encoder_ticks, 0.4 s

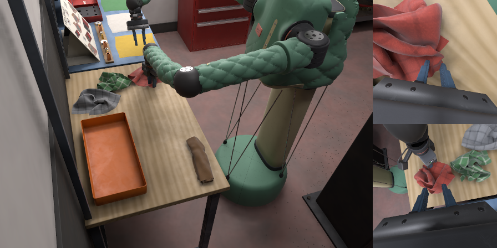R joints 92 73 -100 112 -66 63 -59, 679 -363 1030, 0 53 -85, 100 0 0, 34. L joints 87 7 -108 95 84 -72 117, 656 -208 864, 0 0 -100, -45 89 0, 27. Torso joints 732. Base. Camera 967 1176 2011, -25 -65 -72, -95 31 5
3094,2882,913,3325,1299,2770,1374,34,3033,2124,816,3133,3001,1234,3382,27,732,0,0,2048

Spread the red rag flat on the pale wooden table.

3094,2883,913,3325,1299,2771,1373,34,3031,2121,816,3128,3003,1233,3378,17,732,0,0,2048
